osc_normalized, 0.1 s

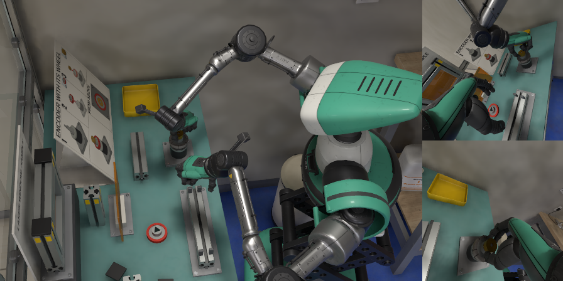R 508 -182 110, 1 0 -100, -36 -93 0, 24, tips 15 25 124, 24 65 125, 6 64 125, -10 41 65, -21 39 59. L 440 65 204, 0 0 -100, -87 50 0, 68, tips 15 -5 124, 24 -88 126, 6 -89 126, -10 -40 66, -22 -39 60. Base. Camera 437 942 1502, -2 -62 -78, -100 -2 4

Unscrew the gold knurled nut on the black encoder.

[-0.002, 0.000, -0.001, 0.001, 0.000, 0.106, 0.86, 0.013, 0.025, -0.029, -0.001, -0.017, -0.011, -0.002, -0.014, -0.006, 0.000, 0.000, -0.008, 0.000, 0.000, 0.000, 0.000, 0.000, 0.000, 0.000, 0.000, 0.000, -0.43, 0.000, 0.000, 0.000, 0.000, 0.000, 0.000, 0.000, 0.000, 0.000, 0.000, 0.000, 0.000, 0.000, 0.000, 0.000, 0.000, 0.000, 0.000]
